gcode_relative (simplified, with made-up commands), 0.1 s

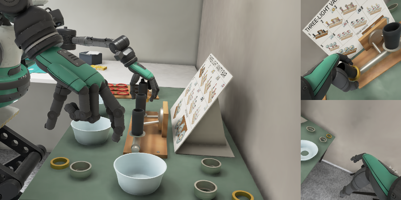R 425 -440 242, 0 -1 -100, 99 -16 0, 96, tips 15 -12 123, 23 106 124, 6 106 125, -10 40 75, -21 38 73. L 505 279 81, -1 -1 -100, -100 9 1, 55, tips 15 -11 124, 23 -82 125, 7 -81 125, -10 -39 64, -21 -39 59. Base. Camera 534 -945 457, 0 95 -30, 100 2 6

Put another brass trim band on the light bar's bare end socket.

T1 M100 (little) 0.2 -0.5 -2.7
T2 G91 G1 X0.0 Y0.0 Z0.0 A0.0 B0.0 C0.0 S55.6
